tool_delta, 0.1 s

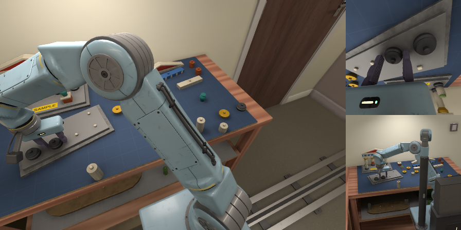R -398 455 278, 0 100 0, -92 0 -39, 45. Base. Camera 505, 0 75 66, 100 0 0

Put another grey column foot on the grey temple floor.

R500499474
